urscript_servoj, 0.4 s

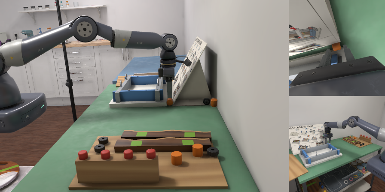R joints -17 80 18 0 82 17, 713 202 56, 0 0 -100, 1 -100 0, 42. Torso joints 509. Base. Camera 736 -913 379, -12 95 -28, 99 10 -7
servoj([-0.2986, 1.3967, 0.3126, 0.0028, 1.4299, 0.2910])
rq_move(157)
set_torso([0.509])
set_base([0.000, 0.000, 0.0000])

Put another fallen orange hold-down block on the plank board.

servoj([-0.2990, 1.4281, 0.3179, 0.0029, 1.3936, 0.2911])
set_base([0.000, 0.000, 0.0004])
